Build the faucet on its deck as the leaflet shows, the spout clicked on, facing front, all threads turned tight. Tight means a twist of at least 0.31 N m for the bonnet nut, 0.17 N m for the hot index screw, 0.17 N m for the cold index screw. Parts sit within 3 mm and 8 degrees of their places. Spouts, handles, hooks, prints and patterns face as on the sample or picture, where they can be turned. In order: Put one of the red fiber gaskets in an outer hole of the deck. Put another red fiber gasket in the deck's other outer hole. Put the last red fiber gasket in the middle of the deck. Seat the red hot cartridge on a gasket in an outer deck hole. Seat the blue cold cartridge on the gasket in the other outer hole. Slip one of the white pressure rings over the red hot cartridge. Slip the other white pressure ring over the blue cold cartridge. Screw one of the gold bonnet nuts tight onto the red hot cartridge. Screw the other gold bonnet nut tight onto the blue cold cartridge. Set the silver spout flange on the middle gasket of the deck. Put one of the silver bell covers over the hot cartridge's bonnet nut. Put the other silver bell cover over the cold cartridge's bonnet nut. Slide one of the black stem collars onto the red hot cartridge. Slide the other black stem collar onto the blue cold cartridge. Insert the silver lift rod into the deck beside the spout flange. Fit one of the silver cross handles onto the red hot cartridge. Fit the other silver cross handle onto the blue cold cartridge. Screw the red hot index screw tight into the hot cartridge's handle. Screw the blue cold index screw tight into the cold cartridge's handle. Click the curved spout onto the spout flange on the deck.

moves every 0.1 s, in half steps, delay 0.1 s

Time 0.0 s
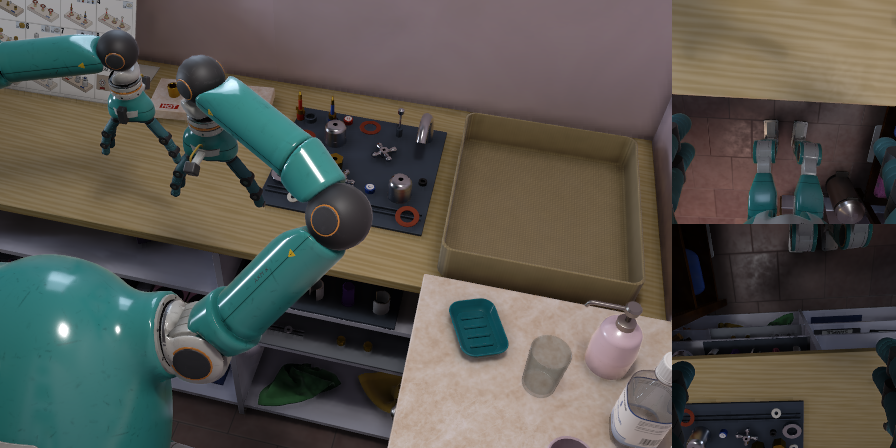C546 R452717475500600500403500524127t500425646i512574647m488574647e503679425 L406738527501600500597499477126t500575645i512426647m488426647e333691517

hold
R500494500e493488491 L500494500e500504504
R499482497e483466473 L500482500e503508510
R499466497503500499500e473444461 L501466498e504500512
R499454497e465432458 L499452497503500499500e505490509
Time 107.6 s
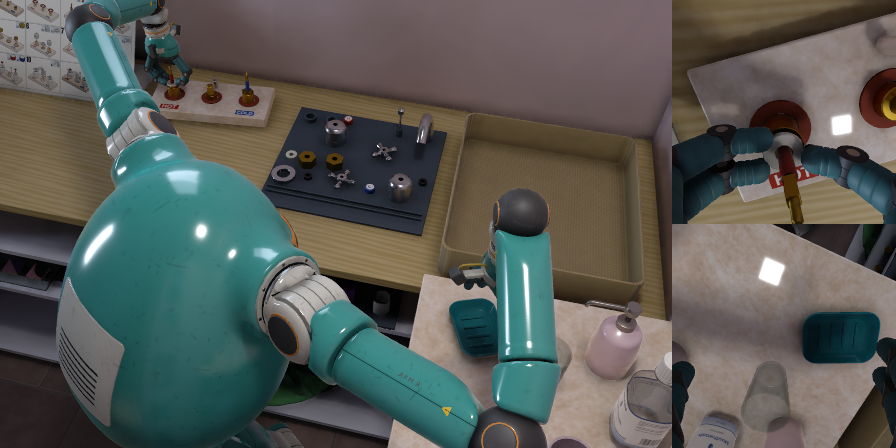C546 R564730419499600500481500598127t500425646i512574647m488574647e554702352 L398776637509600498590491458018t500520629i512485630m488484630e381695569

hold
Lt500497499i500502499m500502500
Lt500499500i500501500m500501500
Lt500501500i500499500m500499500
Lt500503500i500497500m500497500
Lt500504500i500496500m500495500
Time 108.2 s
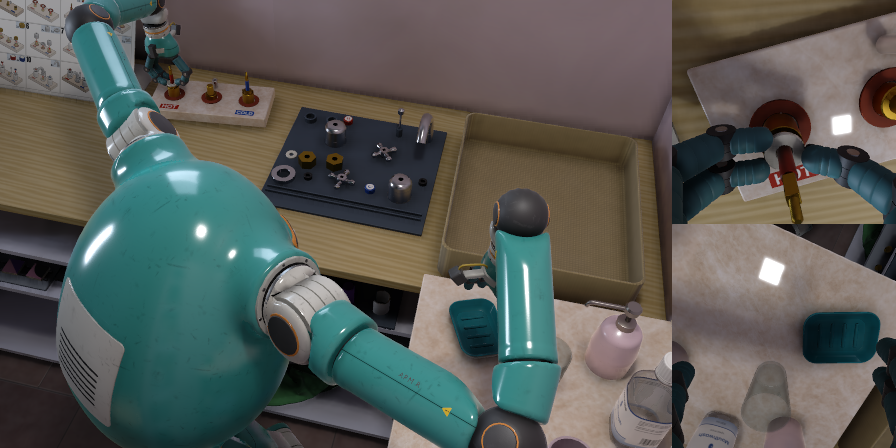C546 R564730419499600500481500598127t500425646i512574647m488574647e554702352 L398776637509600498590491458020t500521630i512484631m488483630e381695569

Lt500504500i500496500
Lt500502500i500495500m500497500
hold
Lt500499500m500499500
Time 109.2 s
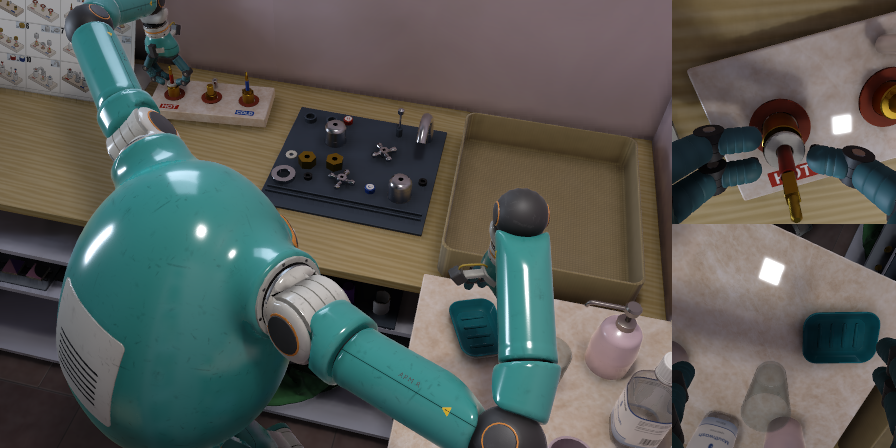C546 R564730419499600500481500598127t500425646i512574647m488574647e554702352 L398773637509600498590491458028t500523630i512478631m488478631e380693568

L524418484t500502500i500498500m500498500
L556438464499494502500
L583468445499486502500m500498500
L598488434499482502500
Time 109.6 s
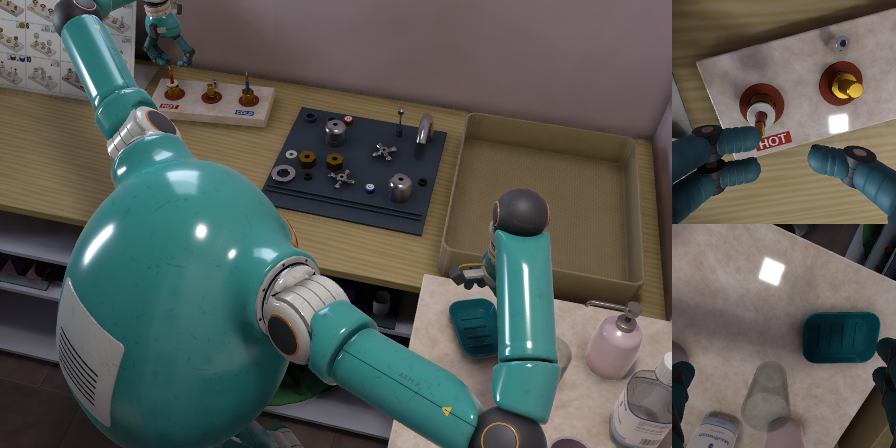C546 R563730419499600500481500598127t500425646i512574647m488574647e554701352 L407759631508600498592492461031t500525630i512476631m488477631e376686564

L601494433499482502500
L601498433497480503500
L601500433497476503500
L601502433498474504500
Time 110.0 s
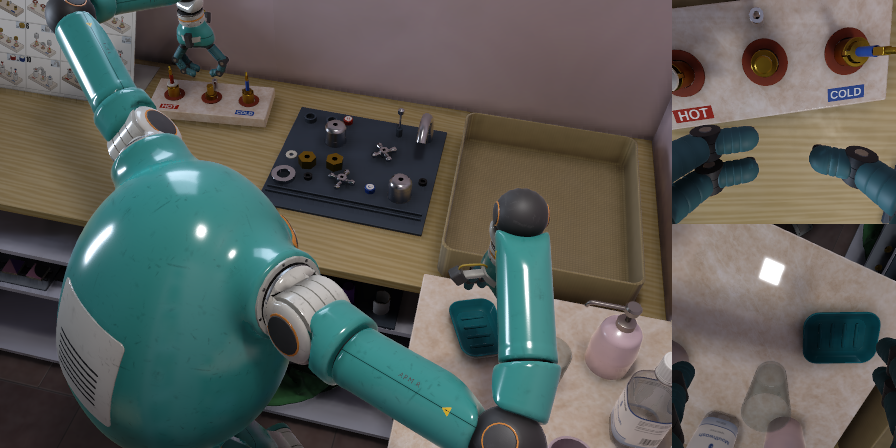C546 R564730419499600500481500598127t500425646i512574647m488574647e554701352 L428758617506600498597494475032t500525630i512476631m488476631e377685564

L601502433499474502500
L601504433499474502500
L598510434498474504500
L597522436498474504500e557530534
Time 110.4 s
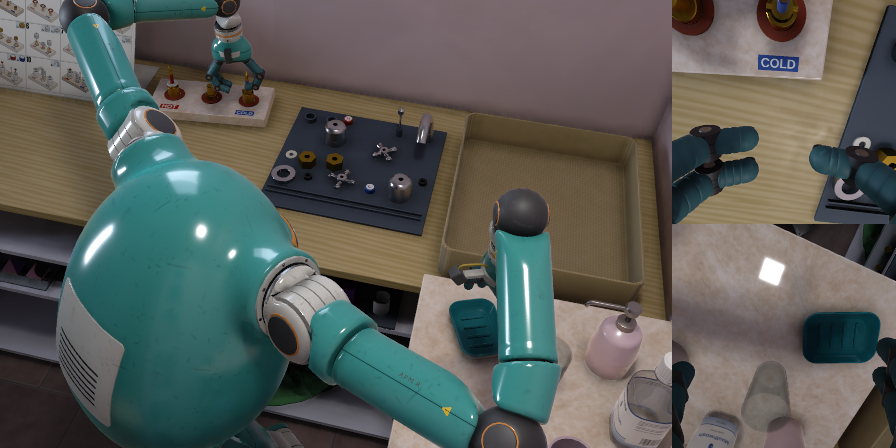C546 R564730419499600500481500598127t500425646i512574647m488574647e554701352 L448758604505600499600495492032t500525630i512476631m488476631e382689568

L595536437499474502500e564536535
L586554442499476502500e565544531
L572574450499476502500e567552527
L553584466499476502500e551546519
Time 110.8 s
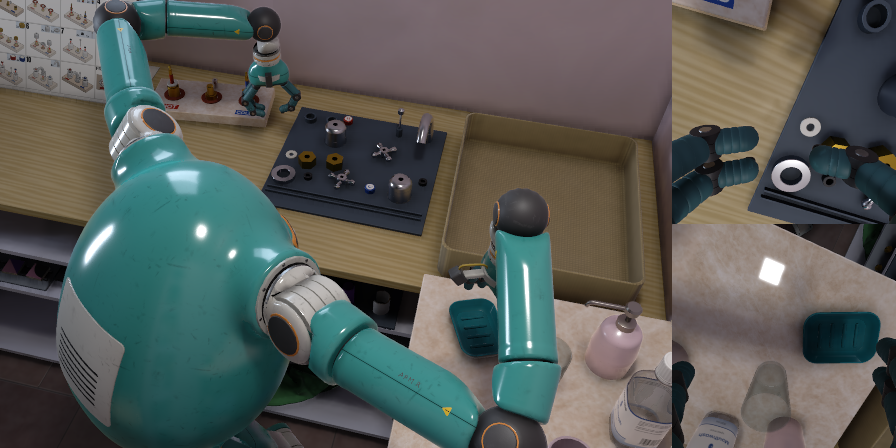C546 R564730419499600500481500598127t500425646i512574647m488574647e554701351 L470768589502600499599498512032t500525630i512476631m488476631e399700576

L531588478499478502500
L515570489502482501500
L506554496502486501500
L502528501500490500500
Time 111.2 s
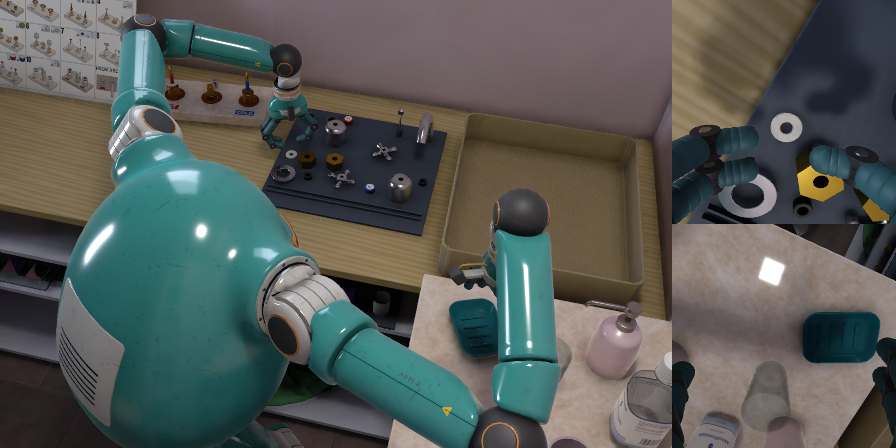C546 R564730419499600500481500598127t500425646i512574647m488574647e554701351 L476785585500600500596500527032t500525630i512476631m488476631e405708578

L500508500500496500500
hold
hold
L499512502
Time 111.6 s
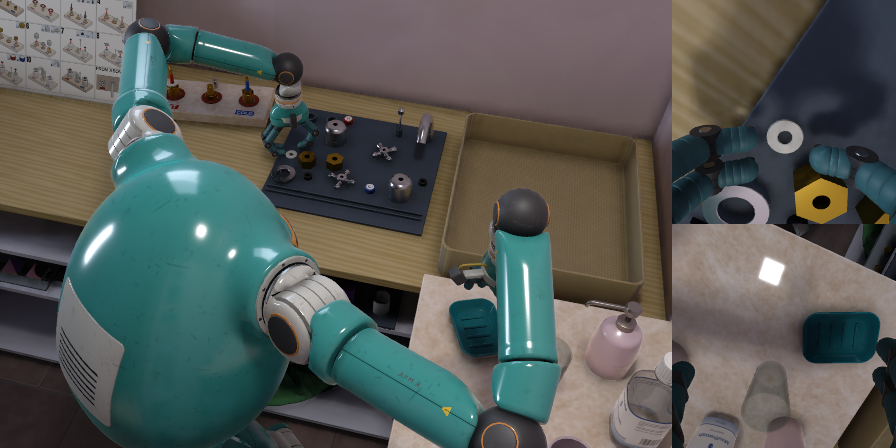C546 R564730419499600500481500598127t500425646i512574647m488574647e554701351 L476787585500600500595500530032t500525630i512476631m488476631e405708578

L498522504499502502500
L499518502
L500506500500500500500
hold
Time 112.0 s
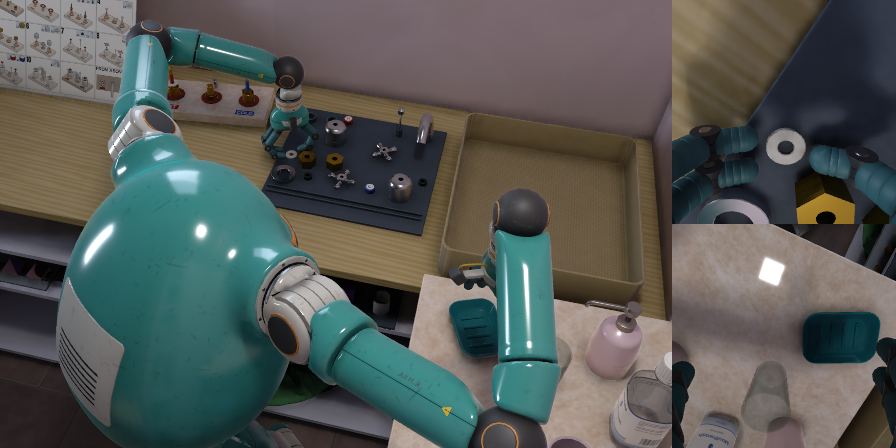C546 R564730419499600500481500598127t500425646i512574647m488574647e554701351 L476791586499600500596501529032t500525630i512476631m488476631e406710578

hold
hold
L502502501
L502504501
L500506500
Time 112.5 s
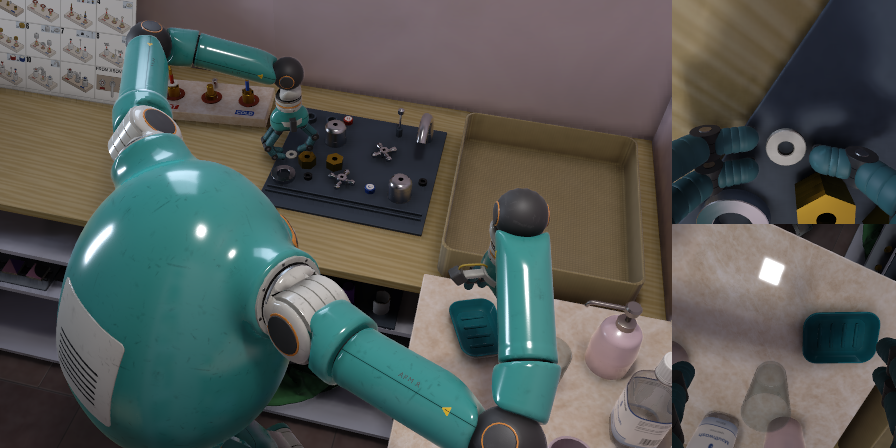C546 R564730419499600500481500598127t500425646i512574647m488574647e554701351 L476791586500600500596500529032t500525630i512476631m488476631e406710578

L500508500
L500508500
L500508500
L500500500
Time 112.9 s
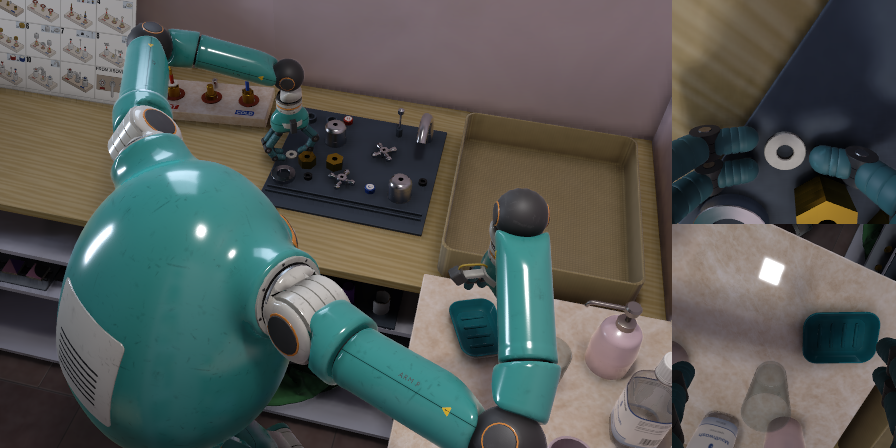C546 R563730419499600500481500598127t500425646i512574647m488574647e554701351 L476792586500600500596500529032t500525629i512476630m488476630e406711578

hold
hold
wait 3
Lt500494500i500505500m500505500
hold
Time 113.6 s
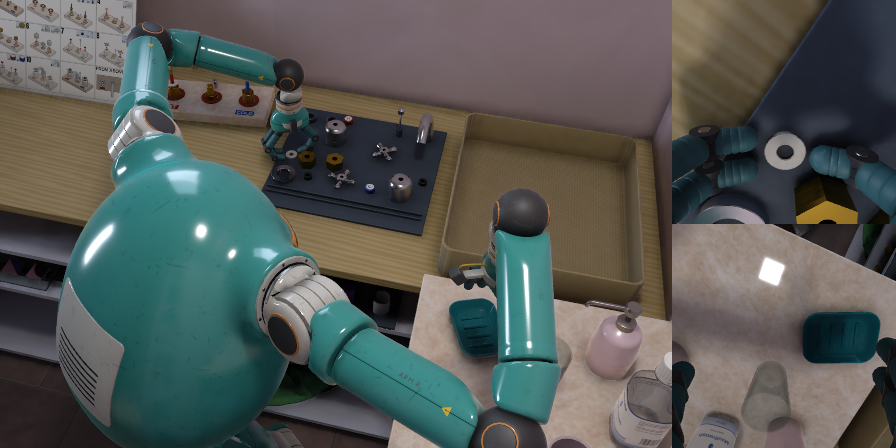C546 R564730419499600500481500598127t500425646i512574647m488574647e554701351 L476792586500600500596500529032t500525630i512476631m488476631e406711578

Li500505500m500505500
Lt500497500i500505500m500505500
Li500505500m500505500
Lt500498500i500505500m500505500
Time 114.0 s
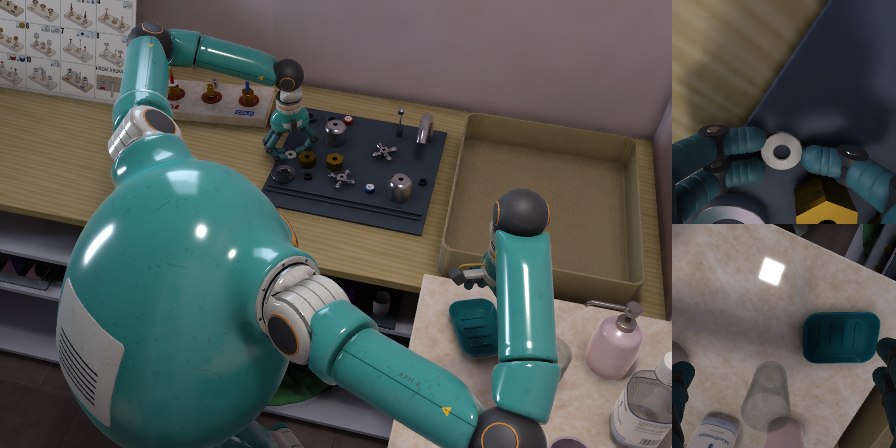C546 R564730419499600500481500598127t500425646i512574647m488574647e554701351 L476792586500600500596500529020t500519630i512482631m488482631e406711578

Lt500501499i500501499m500501499
Lt500499498i500502498m500502498
Lt500497497i500503498m500503498
Lt500496498
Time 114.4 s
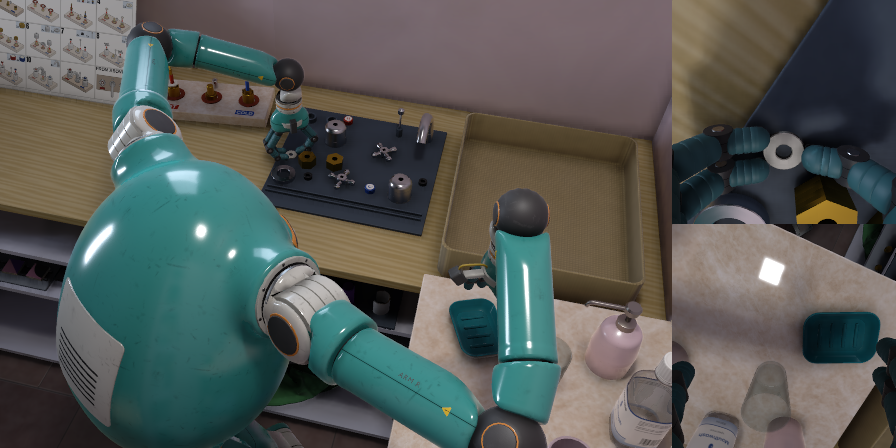C546 R564730419499600500481500598127t500425646i512574647m488574647e554701351 L476792586500600500596500529020t500520629i512483630m488483630e406711578

Lt500495498i500504499m500504499
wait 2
L500498500
L500494500
L500490500
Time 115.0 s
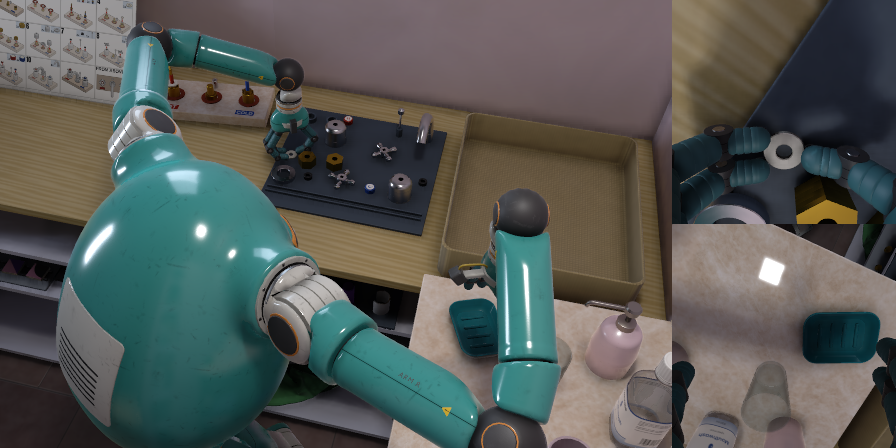C546 R564730419499600500481500598127t500425646i512574647m488574647e554701351 L476791586500600500596500529019t500520629i512483631m488483631e406711578

L500488500
L500480500
L499466502
L494438508
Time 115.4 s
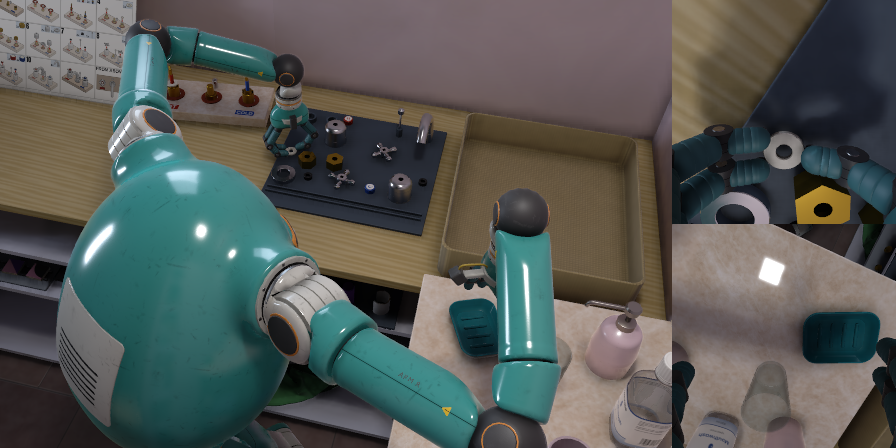C546 R564730419499600500481500598127t500425646i512574647m488574647e554701351 L476786586500600500596500529019t500520629i512483631m488483631e405708578

L489414515500502500500
L482404529500504500500
L471404544500504500500
L459416563500504500500
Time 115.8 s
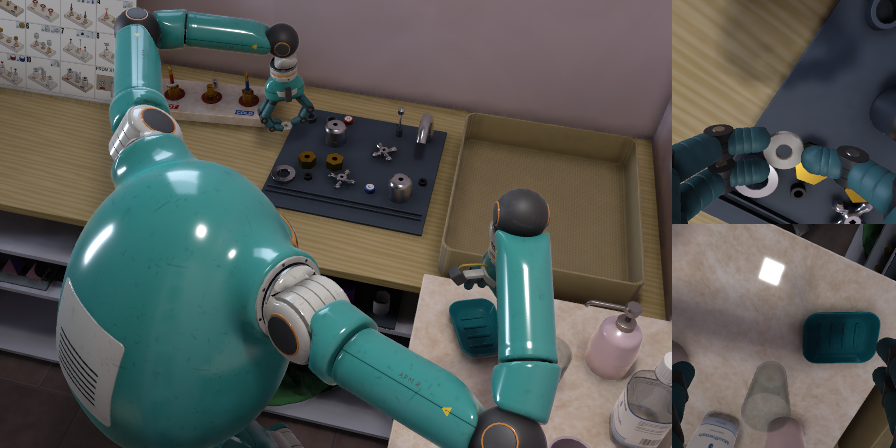C546 R564730419499600500481500598127t500425646i512574647m488574647e554701351 L473769590500600500596500528019t500520629i512483631m488483631e402702577

L451432577
L445450586500504500500
L441466591500504500500
L440480594500504500500
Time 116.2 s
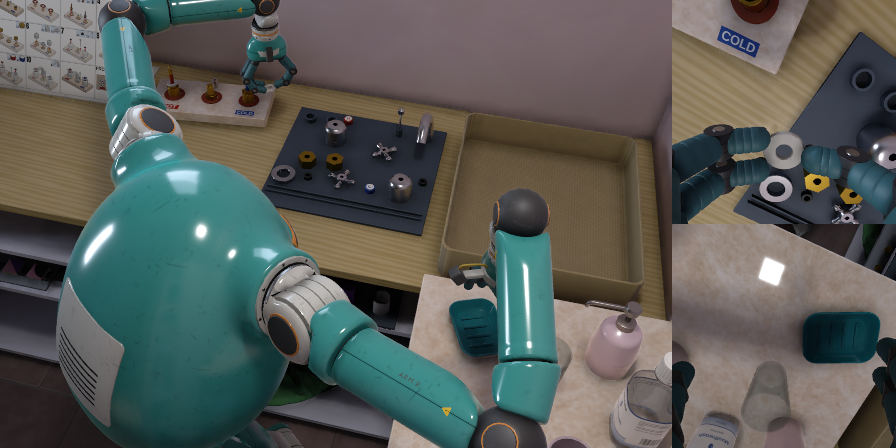C546 R564730419499600500481500598127t500425646i512574647m488574647e554701351 L460755610500600500597500525019t500520629i512483631m488483631e395695575

L440490594500504500500
L443504587502504501500
L453518574502504501500e511504505
L470530546e511508505
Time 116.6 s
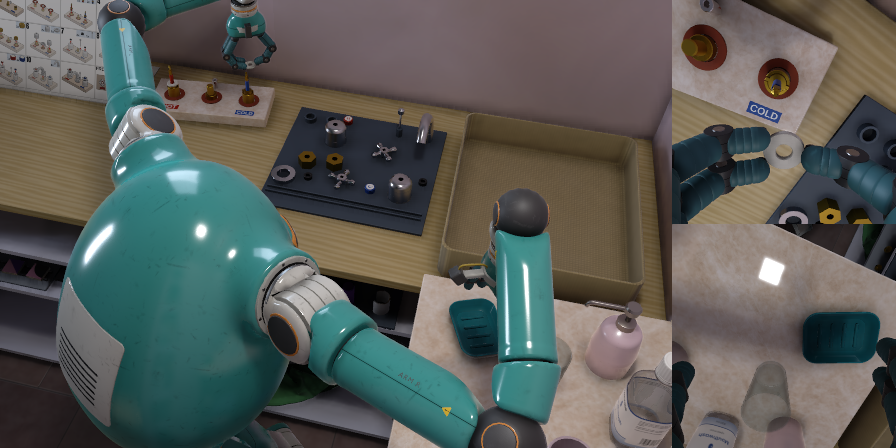C546 R563730419499600500481500598127t500425646i512574647m488574647e554701351 L448755628500600499598500522019t500520629i512483631m488483631e396696575

L486532523502502501500t500495499i500505498m500505498
L495526507
hold
hold
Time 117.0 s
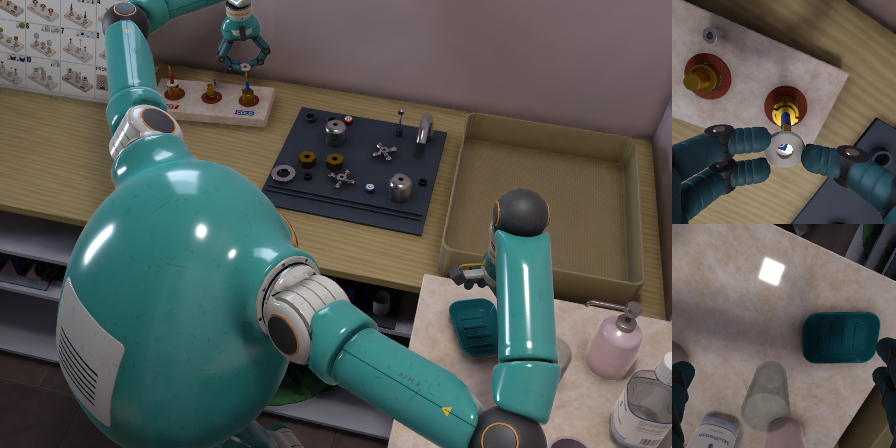C546 R564730419499600500481500598127t500425646i512574647m488574647e554701351 L446760631500600500598500521019t500520630i512484631m488484631e397698576

hold
L503510499
L503520499
L503524499
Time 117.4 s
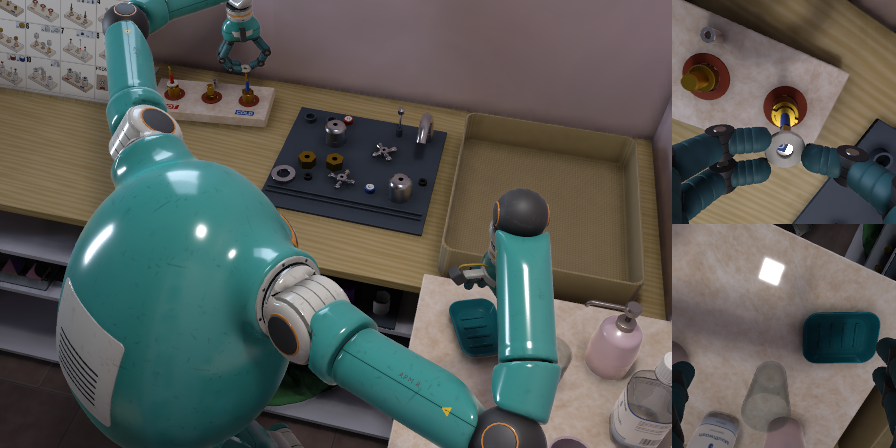C546 R564730419499600500481500598127t500425646i512574647m488574647e554701351 L446762631500600500598500521019t500520630i512484631m488484631e397699576

L500518500
L500510500
hold
hold
